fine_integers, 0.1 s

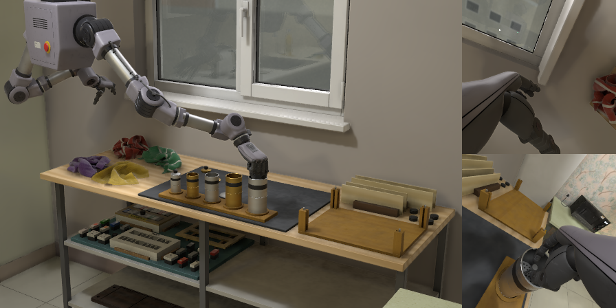R 362 -777 159, 0 -3 -100, 17 -98 3, 6, tips 14 32 124, 22 62 125, 5 44 68, -11 41 61, -27 39 55. L 380 338 286, 21 55 -81, -94 -10 -31, 96, tips 15 12 123, 26 -105 124, 5 -106 125, -16 -106 122, -40 -102 103. Base. Camera -1299 -2534 970, 63 72 -28, 76 -65 1
36161,-77664,15922,30994,2688,-18,609,1436,3158,12389,2174,6161,12541,500,4373,6804,-1149,4087,6053,-2735,3868,5501,38045,33779,28560,-19543,16029,2660,9600,1502,1199,12309,2592,-10542,12444,500,-10619,12530,-1612,-10633,12168,-3972,-10202,10319,0,0,0

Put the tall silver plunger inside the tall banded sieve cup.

36340,-77154,19322,30881,3769,-1,660,1446,3113,12396,2149,6199,12547,500,4373,7004,-1149,4087,6253,-2735,3768,5701,38019,33731,28543,-19546,16033,2665,9600,1500,1197,12309,2592,-10542,12444,500,-10618,12530,-1612,-10633,12168,-3972,-10201,10319,1,-1,0
